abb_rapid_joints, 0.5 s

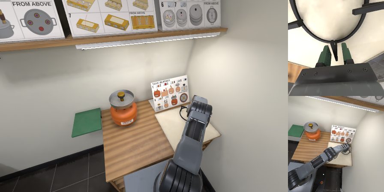R joints 47 72 54 0 54 -4, 471 -442 78, 1 0 -100, -69 -73 0, 32. Torso joints 586. Base. Camera 20 141 842, 72 -23 -66, -31 -95 0
MoveAbsJ [47.1,71.8,53.9,0.3,54.0,-3.8], vmax, fine, tool0;
g_MoveTo 32.3;
Set_torso [586.0];
Set_base [0.0,0.0,0.0];

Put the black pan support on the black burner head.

MoveAbsJ [47.1,73.5,52.8,0.3,53.4,-3.8], vmax, fine, tool0;
g_MoveTo 0.3;
